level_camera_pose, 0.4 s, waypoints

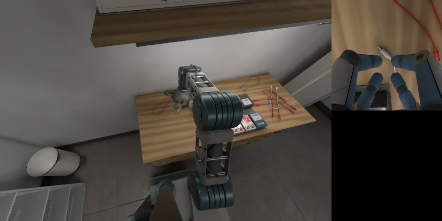R 95 623 404, -1 100 -1, 60 1 80, 28, tips 0 -24 157, 24 0 157, 0 24 158, -24 0 158. Base. Head 78 60. Camera 699, 0 87 50, 100 0 0
R524656351499600499560501580028t500500500i500500500m500500500r500500500 B500500500 E500500

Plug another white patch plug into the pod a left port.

R523662351500600500563500578028
